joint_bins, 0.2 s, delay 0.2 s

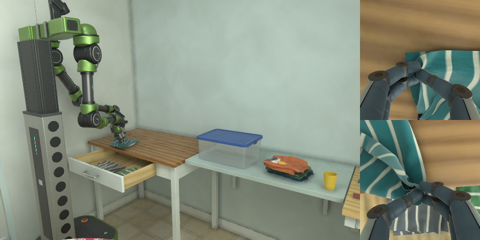R joints -23 -12 100 37 -59 95, 427 -27 852, 33 3 -95, 1 -100 -3, 0, tips 0 -5 141, 12 7 144, -12 7 144. L joints 4 26 49 41 -79 78, 608 186 818, 2 0 -100, 3 -100 0, 0, tips 0 3 140, 12 -8 144, -12 -7 144. Torso joints 744. Base. Camera -812 -1598 1400, 77 61 -20, 62 -79 -2

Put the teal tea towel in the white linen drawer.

128 128 128 128 128 128 0 128 128 128 128 128 128 128 128 128 128 129 124 127 130 126 0 128 130 130 128 127 130 128 126 130 128 128 128 128
